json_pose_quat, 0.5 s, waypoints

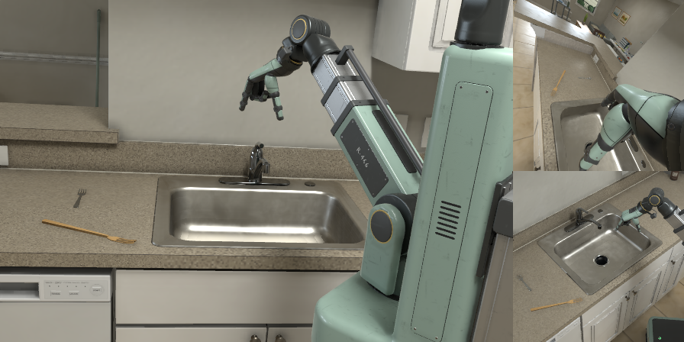R 544 -150 1291, 0 0 -100, 100 0 0, 72, tips 15 -12 123, 16 105 124, 6 44 74, -10 40 66. Camera -298 988 1600, 56 -76 -31, -79 -61 8
{"arm": {"position": [0.544, -0.150, 1.291], "rotation": [0.000, 0.707, 0.707, 0.000], "gripper": 0.072, "thumb": [0.015, -0.012, 0.123], "index": [0.016, 0.105, 0.124], "middle": [0.006, 0.044, 0.074], "ring": [-0.010, 0.040, 0.066]}}

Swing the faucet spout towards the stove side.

{"arm": {"position": [0.623, -0.284, 1.194], "rotation": [0.042, 0.774, 0.628, -0.063], "index": [0.016, 0.106, 0.124]}}
